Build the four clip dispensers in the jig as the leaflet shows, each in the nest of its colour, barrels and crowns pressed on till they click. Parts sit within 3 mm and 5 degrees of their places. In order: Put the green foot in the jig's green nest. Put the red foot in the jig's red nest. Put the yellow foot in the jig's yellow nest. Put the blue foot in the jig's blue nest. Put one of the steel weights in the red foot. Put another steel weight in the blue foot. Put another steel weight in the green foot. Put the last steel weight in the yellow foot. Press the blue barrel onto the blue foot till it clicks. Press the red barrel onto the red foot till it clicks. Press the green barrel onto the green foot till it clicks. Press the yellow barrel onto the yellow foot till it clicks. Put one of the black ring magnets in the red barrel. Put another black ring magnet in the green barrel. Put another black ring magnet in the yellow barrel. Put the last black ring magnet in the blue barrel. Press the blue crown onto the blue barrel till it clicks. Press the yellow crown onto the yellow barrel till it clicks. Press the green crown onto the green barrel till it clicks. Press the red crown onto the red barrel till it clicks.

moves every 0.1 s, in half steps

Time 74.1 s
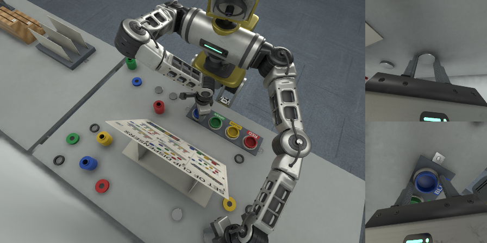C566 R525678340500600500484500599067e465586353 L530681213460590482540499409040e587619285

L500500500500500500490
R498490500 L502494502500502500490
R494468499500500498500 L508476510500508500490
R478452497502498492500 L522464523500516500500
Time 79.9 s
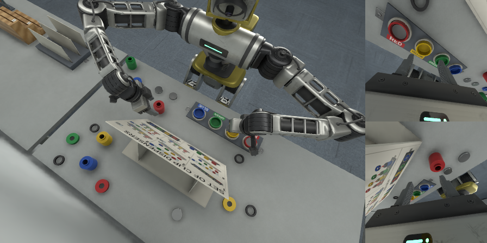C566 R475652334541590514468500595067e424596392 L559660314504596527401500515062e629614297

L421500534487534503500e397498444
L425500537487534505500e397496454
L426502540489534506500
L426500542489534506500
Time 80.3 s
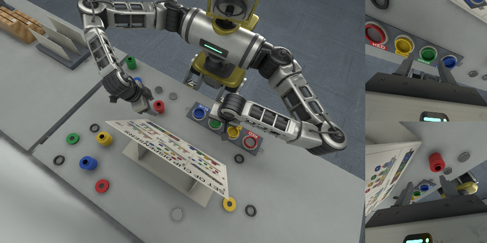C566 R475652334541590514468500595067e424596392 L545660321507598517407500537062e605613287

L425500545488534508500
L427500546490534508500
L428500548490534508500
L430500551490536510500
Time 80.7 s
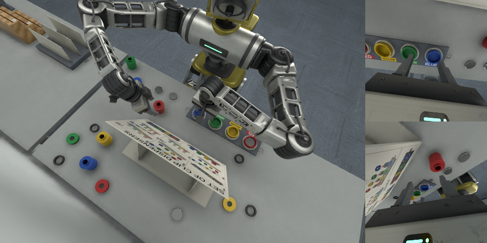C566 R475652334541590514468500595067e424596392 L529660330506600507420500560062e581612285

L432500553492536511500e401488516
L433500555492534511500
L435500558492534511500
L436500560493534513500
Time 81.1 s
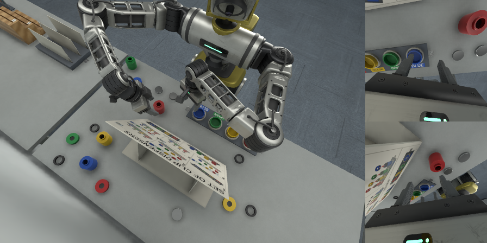C566 R475652334541590514468500595067e424596392 L512660344498600498441500581062e559610290

L440500563493534513500
L441502565493534513500
L443510566495536513500
L446524564497536514500
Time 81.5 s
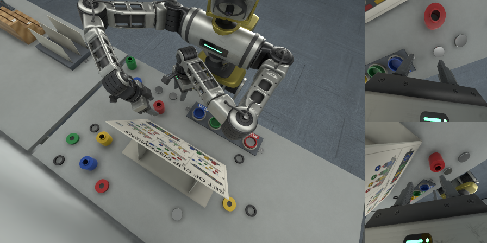C566 R475652334541590514468500595067e424596392 L499661358488599495464500593062e543609299

L458536553498532512500
L473542533498526510500
L486538516498518508500
L495524505501510504500
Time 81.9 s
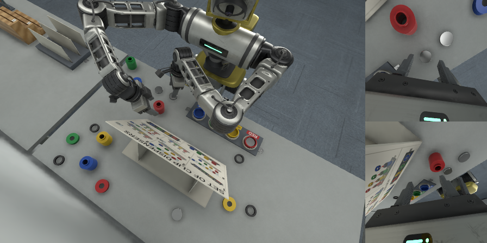C566 R475652334541590514468500595067e424596392 L492668366481598496482500598062e536613304

L500510502502504502500
L500504500
hold
hold
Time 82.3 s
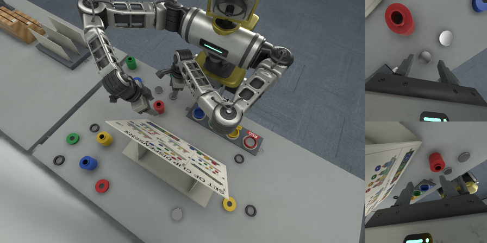C566 R475652334541590514468500595067e424596392 L492671366479598497485500599062e537614304

hold
hold
L500520498
L502538498
L502542498
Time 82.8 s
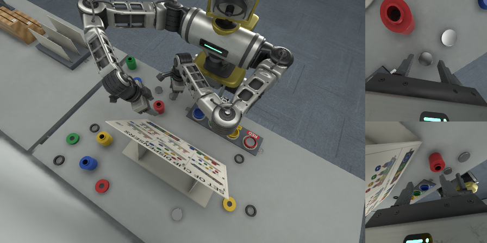C566 R475652334541590514468500595067e424596392 L492676366479598497485500599062e537616304

L500538500
L500526500
L502514500
L500506500
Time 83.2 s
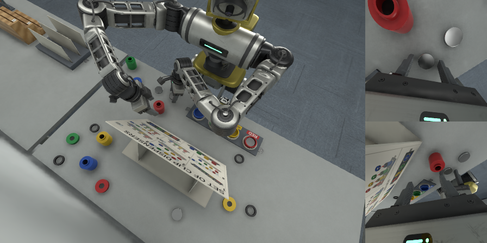C566 R475652334541590514468500595067e424596392 L493681366480598497485500599062e537619304

hold
hold
L500498500498500500460
L500498500498500500460
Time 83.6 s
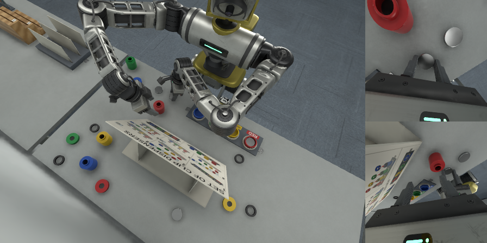C566 R475652334541590514468500595067e424596392 L492681366480598496485500599040e537619304

L500500500500500500460
hold
L500498500
L501484496500494500500
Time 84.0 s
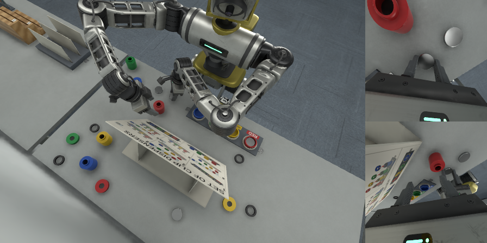C566 R475652334541590514468500595067e424596392 L492681366480598497485500599040e537619304

L502468490500488500500
L505466477500478500500
L510474461500468500500
L512482453500464500500
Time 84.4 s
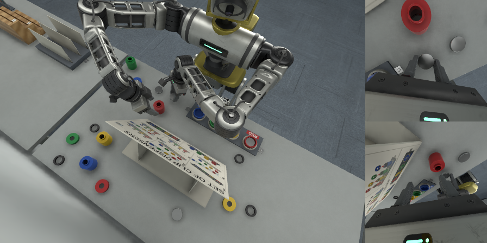C566 R475652334541590514468500595067e424596392 L494674360480598493466500594040e539616301

L512486451500464500500
L516488454500464500500
L522488456498464500500
L527486459498464500500
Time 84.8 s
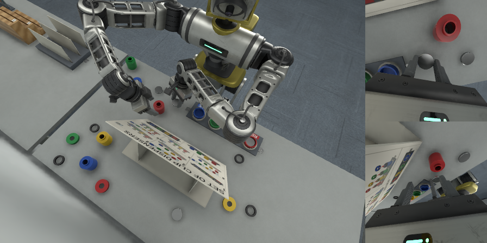C566 R475652334541590514468500595067e424596392 L497672351483598488445500583040e546614297

L533486462500464500500
L536486467500464500500
L539488469500464500500
L542488474500464500500
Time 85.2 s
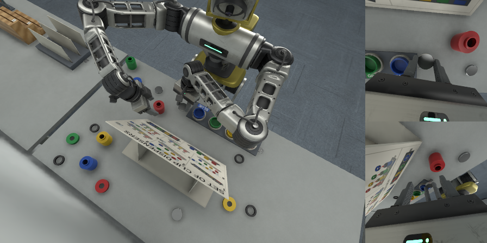C566 R475652334541590514468500595067e424596392 L505669343486598484424500565040e553613292

L545486479500464500500
L546486485500464500500
L547488490500464498500
L550490494500466498500
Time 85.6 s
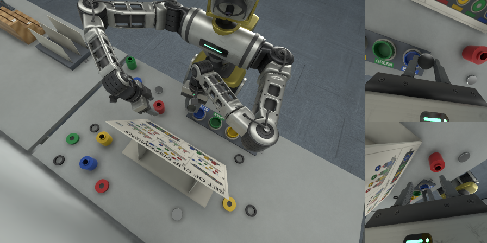C566 R475652334541590514468500595067e424596392 L515666340491598481409500542040e559612290

L549492498500466500500e518490494
L543500501498470500500e514478493
L533506501500478500500e513484495
L520510500500488498500e507500497
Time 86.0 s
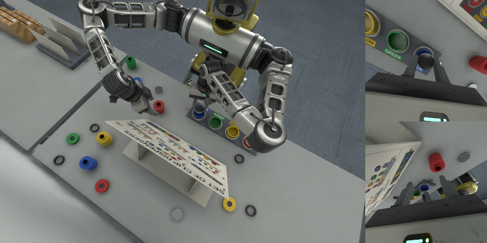C566 R475652334541590514468500595067e424596392 L525666340495598480402500521040e563609288

L510510500e502504498
hold
hold
hold
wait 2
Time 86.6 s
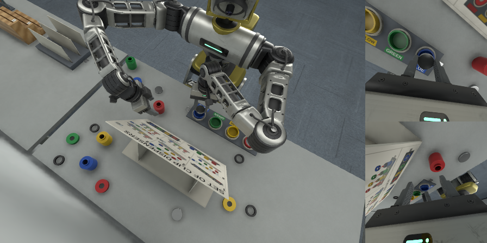C566 R475652334541590514468500595067e424595392 L525668340496598480402500520040e563610288

L498514500
L498528500500500502500
L500530500
L500524500
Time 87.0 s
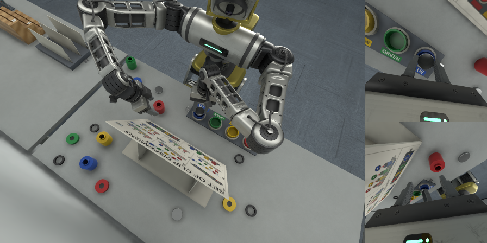C566 R475652334541590514468500595067e424595392 L525671339496598479402500520040e563612288

L500516500
L500510502
hold
L500502500
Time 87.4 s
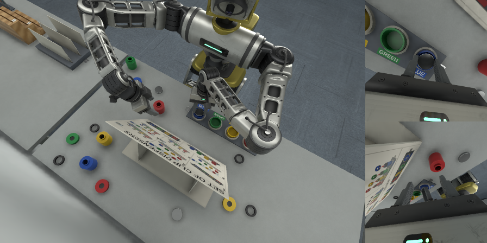C566 R475652334541590514468500595067e424595392 L525675340495598479402500520040e563614288

hold
hold
L500500500500500500515
hold
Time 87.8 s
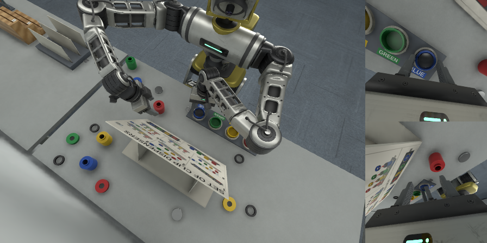C566 R475652334541590514468500595067e424595392 L525675339495598479402500520055e563614288

hold
hold
R501502504500500500496 L500496498
R501510525500498500500 L506484483504494499500
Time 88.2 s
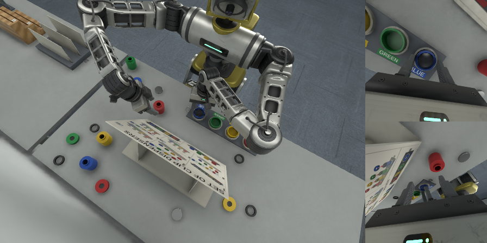C566 R475652334541590514468500595063e424595392 L525675339495598479402500520055e563614288

R498522549498494500500 L514472464506486499507
R491532572498492500500 L521476439510478500500
R482538586500490500500 L529488420515470499500
R471540590502490500500 L536496409516466499500
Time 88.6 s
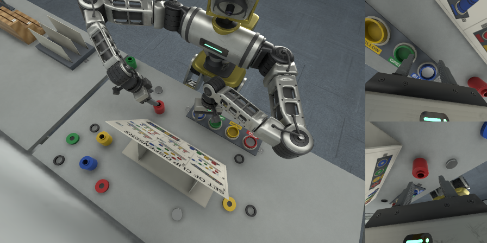C566 R472660351540590516462501592063e420599405 L530670325499599488400499501062e582611284

R467540589502490498500 L543498411516466499500
R485538591500488498500 L552494417516468501500
R510538588500488500500 L559492423518468502500
R528532571502490502500 L557494434516474503500
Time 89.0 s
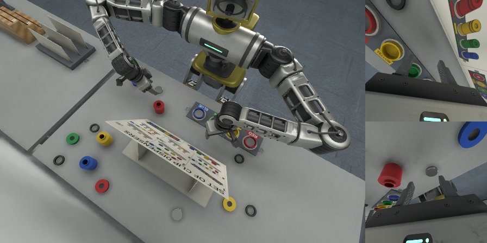C566 R471668370539590519455501589063e418605422 L542669307499600502403499477062e610612288

R532522552502494500500 L547494451512480502500
R524514532500496500500 L529496471506488501500
R513506515500498500500 L513498486502494500500
R505502505 L506500493
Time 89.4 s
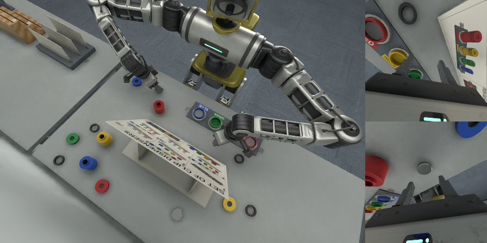C566 R475671376539590520452500588063e418607426 L547668301497600506405499469062e621612292

hold
L500500500
hold
hold
hold
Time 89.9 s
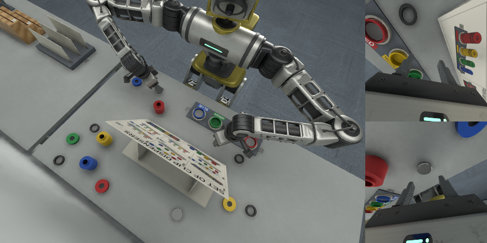C566 R475671376539590521452500588063e418607426 L548668301498600506405499469062e621612293

R500520500e499496496
R500538500e501506488
R500542500e501512488
R500536500 Le500494500
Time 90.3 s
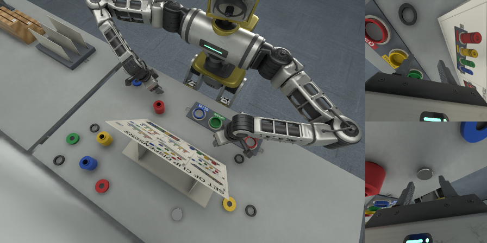C566 R475677376539590521452500588063e418608424 L548668301497600506405499469062e621613293

R500524500500500500500
R500514500
hold
hold
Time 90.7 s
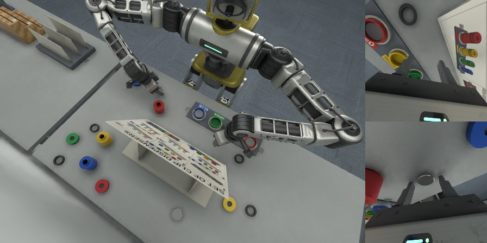C566 R475681376539590521452500588063e418608423 L548668301497600506405499469062e621611293

R500500500500500500460
R500500500500500500460
R500500500500500500460
R500500500500500500490
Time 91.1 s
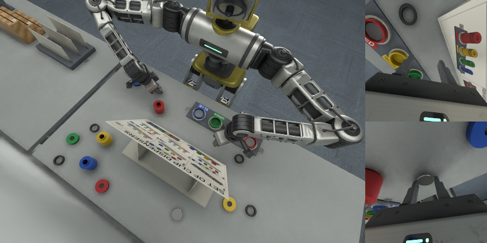C566 R475681376539590521452500588040e418608423 L548668301498600506405499469062e621611293

R500496500500500500490 L500496498502498500500
R508480493500500500490 L509480488506492501500
R521464486 L518464471508486502500
R547464469 L532464445511480504500
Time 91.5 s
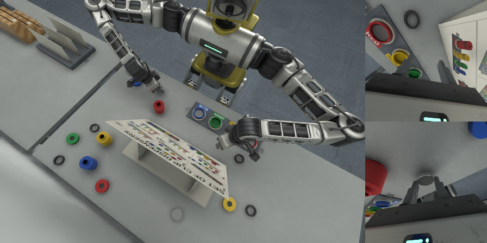C566 R479676374538590521452500588040e418607421 L550663297496599510407500462062e624610294

R571474454 L544474426515476505500
R581482446 L551486415517474508500
R583484446 L551494413514472509500
R583486446 L548498410512472509500
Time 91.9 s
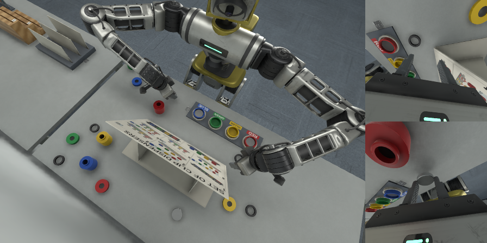C566 R496672362538590522452499588040e421604398 L561660278487597520417500444062e632611300

R583486444e538490398 L542500407512474509500
R583486444e547486402 L527500403514474511500
R581486444 L507498401512474511500
R581486444 L479498404512474511500e446500464
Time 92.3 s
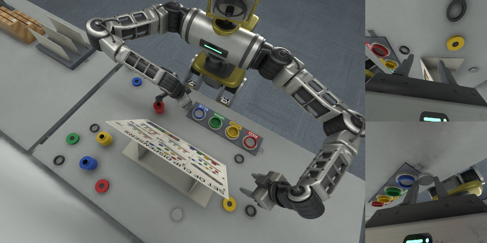C566 R514669350538590522452499588040e431602376 L565660257474593526430500429062e629612297

R581486446 L451500412510472512500e429498456
R583486446 L424500425510472512500
R583486446 L407500439510474512500
R581488446 L398498452507474514500
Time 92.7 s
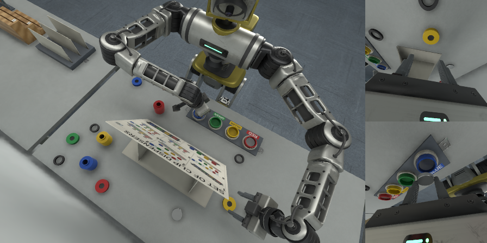C566 R532666339538590522452499588040e446602360 L549660242460588527445501417062e612612289

R579490447 L394498459507472514500
R567498455 L391498467507472516500
R551506464 L387498474505472515500
R529510480 L386498480505472515500
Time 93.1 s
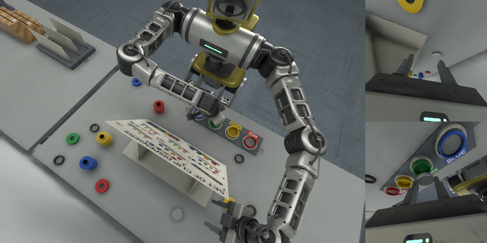C566 R545666330538590522452499588040e460604351 L526659235445581522463500407062e595615285

R512510492 L384502486505474517500
L388516489505474517500
L398528489503472517500
L424540490501476515500
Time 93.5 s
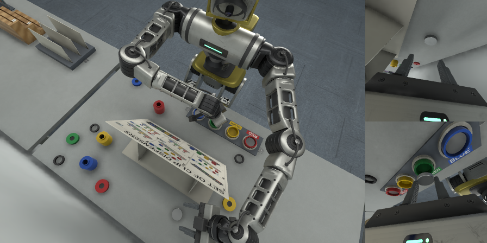C566 R546667329539590521452500588040e462605350 L504663232433573512482500402062e582619285

L454546494502482511500
L478536497500488508500
L490520500
L498508500500498502500
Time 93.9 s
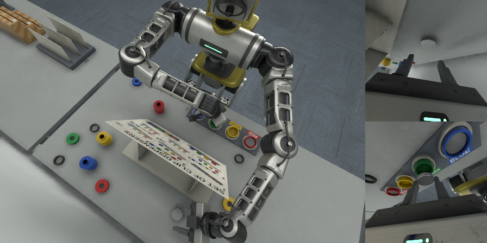C566 R546667329539590521452500588040e462605350 L499670232429570508489500401062e580624286

hold
hold
hold
hold
R500514498 L497518504
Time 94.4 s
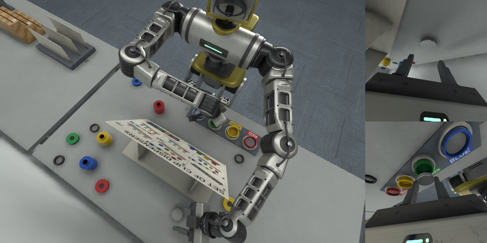C566 R546667329539590521452500588040e461605350 L499670232428569508489500401062e580624286

R501526496e505510497 L497536505
R501528496e505510497 L497544504
R500524500e502508498 L500536500
R500518500 L500524500
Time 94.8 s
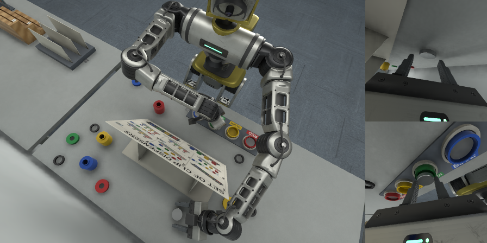C566 R546673329539590521452500588040e462607349 L499679232428569508489500401062e579628287

R500512500 L500514500
hold
R500502500
hold
hold
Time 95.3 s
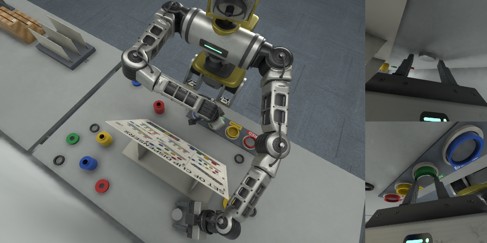C566 R546674329539590521452500588040e463608349 L499680232428569508489500401062e578629287

R500500500500500500515 L500500500500500500460
L500500500500500500460
L500500500500500500460
L500500500500500500490
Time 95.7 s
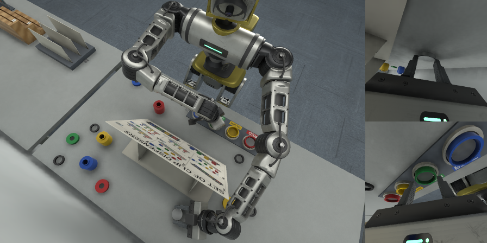C566 R546674329539590521452500588055e463608349 L499680232428569508489500401040e578629287

R496496499 L502496500500500500490
R481480502498498502500 L514482503500504500490
R462466506497496505517 L532466505500510500500
R430464510494494509500 L563466509500518500500
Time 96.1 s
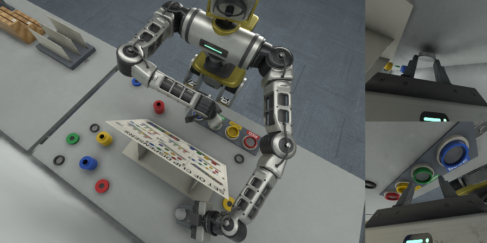C566 R542671329537591520451500587061e459605351 L502676233429570510486500401040e582628286

R403470512493492513500 L591476515500524500500
R391476514493492515500 L605484518500528500500
R389480513493492515500 L606488520500528500500
R386482515491492512500e438466561 L605490526502528500500
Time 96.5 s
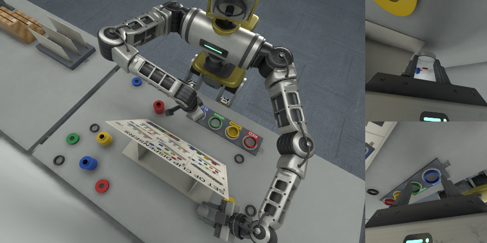C566 R517664332526595516446501584072e446598361 L526672237433570525465500406040e596626286

R388484515491492512500e442472563 L603492534502528500500
R388488517493490515500e445480566 L599490543500530500500
R386492517493490515500e449486569 L595488555500530500500e574486518
R386492519491492514500 L588488566502528500500e579482525
